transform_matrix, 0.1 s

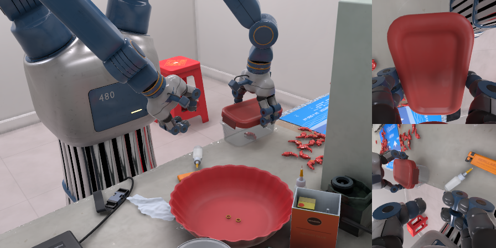R 440 43 131, 0 64 -77, 0 -77 -64, 22, tips 0 -23 108, 15 22 110, -15 22 109. L 453 256 82, -14 -2 -99, -99 0 14, 92, tips 0 56 116, 15 -58 117, -16 -58 117. Camera 1147 -444 519, -74 51 -43, 59 80 -7
right matrix: 1.000 0.001 -0.001 0.440 0.001 -0.765 0.644 0.043 0.000 -0.644 -0.765 0.131; gripper: 0.022; thumb: 0.000 -0.023 0.108; index: 0.015 0.022 0.110; middle: -0.015 0.022 0.109
left matrix: 0.002 -0.990 -0.139 0.453 -1.000 0.000 -0.017 0.256 0.017 0.139 -0.990 0.082; gripper: 0.092; thumb: 0.000 0.056 0.116; index: 0.015 -0.058 0.117; middle: -0.016 -0.058 0.117

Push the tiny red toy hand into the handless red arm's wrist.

right matrix: 1.000 0.000 -0.001 0.440 0.001 -0.765 0.644 0.043 0.000 -0.644 -0.765 0.131; index: 0.015 0.022 0.109
left matrix: 0.002 -0.990 -0.138 0.449 -1.000 0.000 -0.018 0.253 0.018 0.138 -0.990 0.079; gripper: 0.077; thumb: 0.000 0.039 0.116; index: 0.015 -0.042 0.118; middle: -0.015 -0.042 0.118
